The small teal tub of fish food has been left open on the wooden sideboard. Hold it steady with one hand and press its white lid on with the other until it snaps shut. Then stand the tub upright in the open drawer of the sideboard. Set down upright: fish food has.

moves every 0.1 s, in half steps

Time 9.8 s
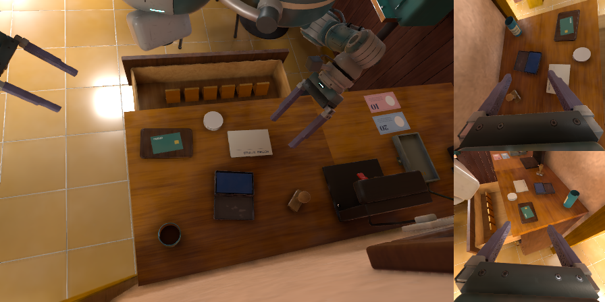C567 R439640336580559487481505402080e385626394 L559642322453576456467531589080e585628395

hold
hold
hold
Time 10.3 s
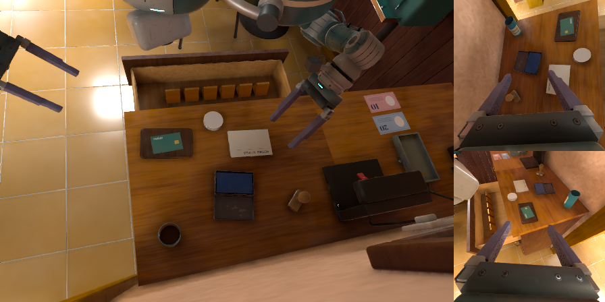C567 R440641336580559487481505402080e385626394 L558643322453576456466530589080e585628394

R547526509498498499500 L471522476504490508500
R566538513498496499500 L458530465505486511500
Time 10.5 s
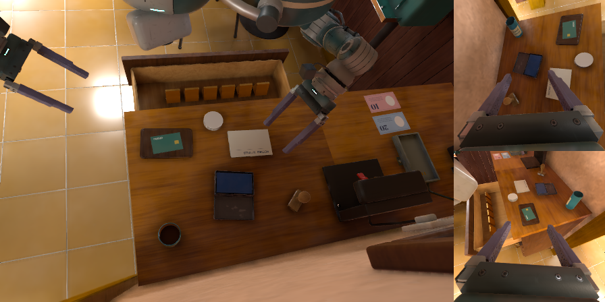C567 R444643337580559487481504402080e385628395 L555645320452576456463528588080e585628394

R583546516498496499500 L445536456504484515500
R593550519498496499500 L434542447505482518500
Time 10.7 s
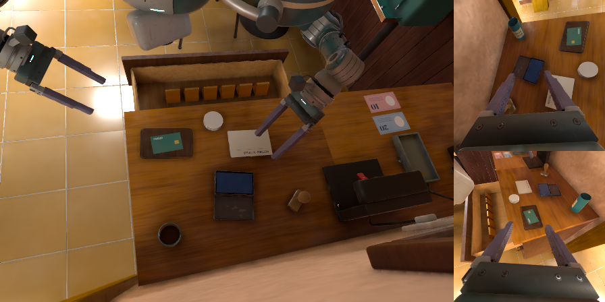C567 R452647338580559488483504402070e387632394 L550648315451575455457525587064e585628392

R598552522498496499500 L430544442507480519500
R601554521498496499500 L429544441504480519500
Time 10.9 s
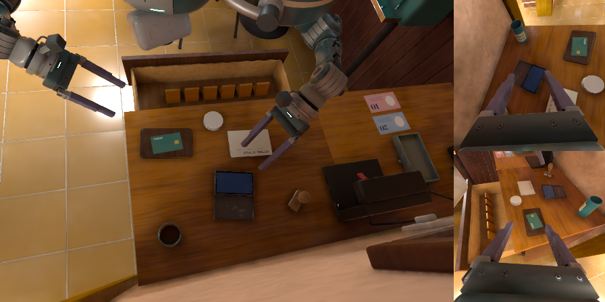C567 R462653340581558489484504401070e390635394 L543653310450573453450519584064e585627389

R600554523498496499500 L430542439501480520500
R598554522497496498500 L428540438501480520500
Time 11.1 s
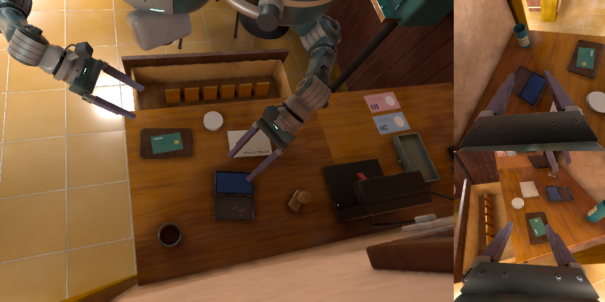C567 R475660343581558490486503401070e394639393 L534659302448569450441514580064e584627385

R597554524496496499500 L429538434501480520500
R597554524497496501500 L427536433498480521500
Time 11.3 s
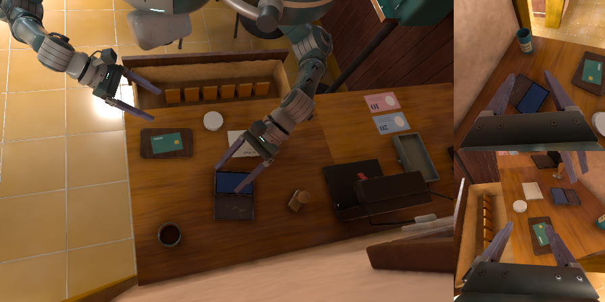C567 R485665346581558491487501401070e399644392 L527663295447566447435509576064e580631380

R599554525498496499500 L425536431497482519500
R597554524498496499500 L424534433497482519500
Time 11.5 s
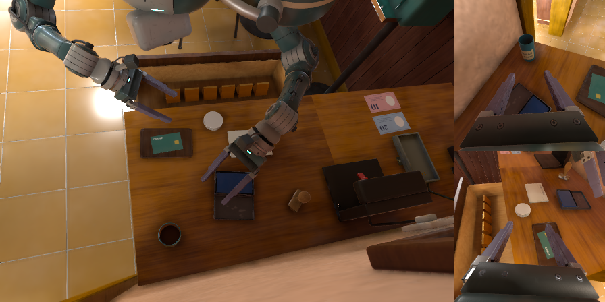C567 R496671348582557492489501401070e405647391 L519666288446562443430505571064e573637375

R587548521498496499500 L433528439496484517500
R574542518498496499500 L442524447496486514500
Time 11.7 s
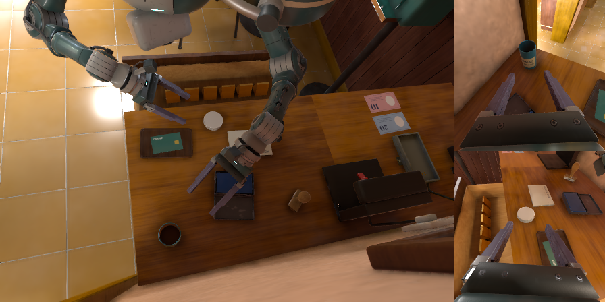C567 R504675350582557493491501400070e412650390 L513669282446558439426502568064e566642371

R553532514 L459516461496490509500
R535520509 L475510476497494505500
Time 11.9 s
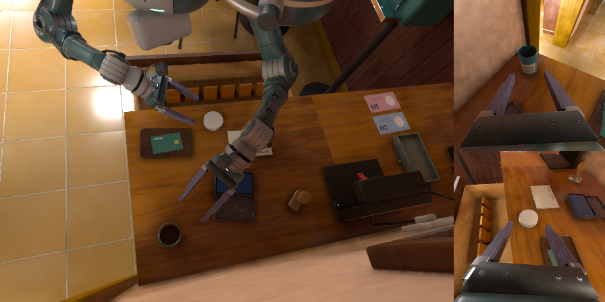C567 R509678352582556493492500400070e416652390 L509670279446556437424500565064e561644369

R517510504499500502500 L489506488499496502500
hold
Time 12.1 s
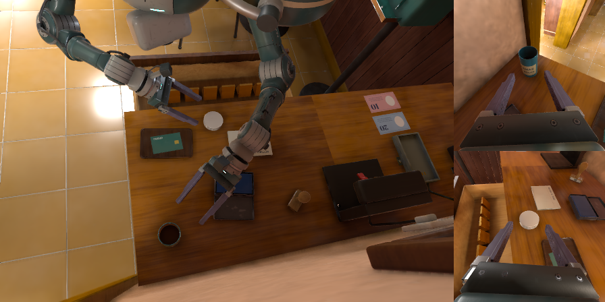C567 R511679352582557493492500400070e418653390 L508671278446555436424500564064e560645368

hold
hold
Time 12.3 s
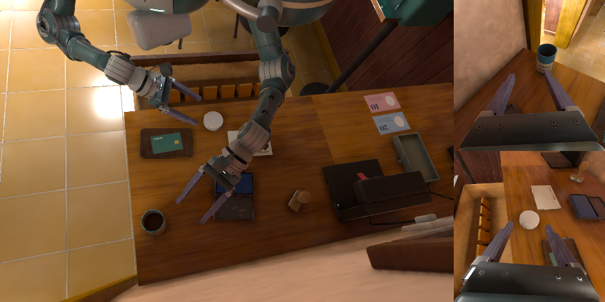C567 R511679352582557493492500400070e418653390 L508671278446555436423500564064e559645368

hold
L492500504500502500500
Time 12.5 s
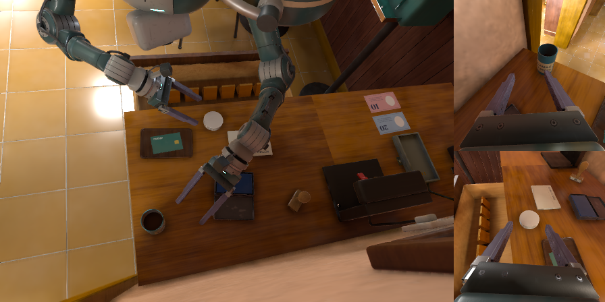C567 R511679352582557493492500400070e418653390 L508671278446555436423500564064e559645368

L484500509500506500500
L472502517500512500500
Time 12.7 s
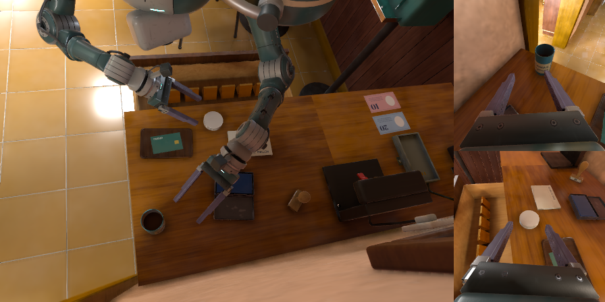C567 R511679352582557493492500400070e418653390 L506671279445555438425500566064e559645368

L460504524500514500500
L453512517500514500500
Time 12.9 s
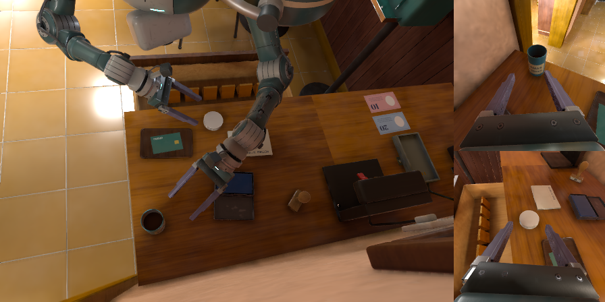C567 R511679352582557493492500400070e418653390 L503671281442555440428500569064e559645368

L454516508500512500500
L467514495
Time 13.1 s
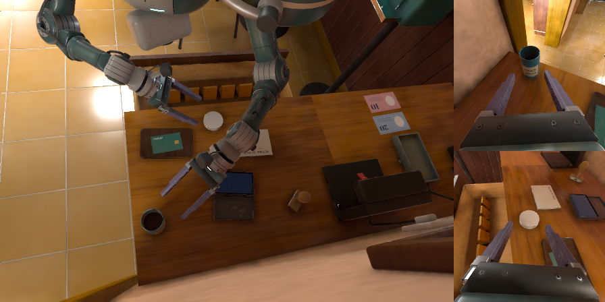C567 R511679352582557493492500400070e418653390 L497673282439555443432500573064e556646367

L483512493
L493506496
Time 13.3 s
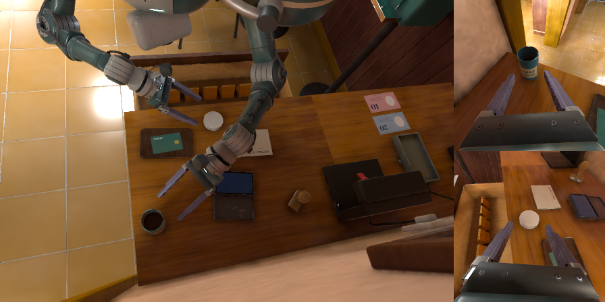C567 R511679352582557493492500400070e418653390 L496674281439555443432500573064e554647366

L498502499
hold
hold
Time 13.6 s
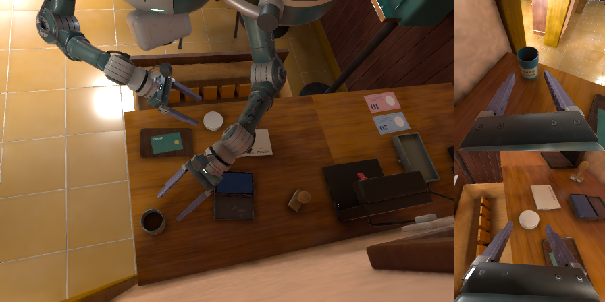C567 R511679352582557493492500400070e418653390 L495675281439555443432500573064e554647366

R508508498 L493506493
R518518498 L484514485
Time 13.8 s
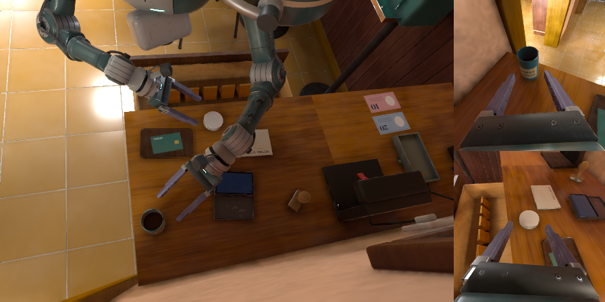C567 R511679352582557493492500400070e419653390 L495675281439555443432500573064e553647366

R533528498 L473524475
R545534497 L468530469
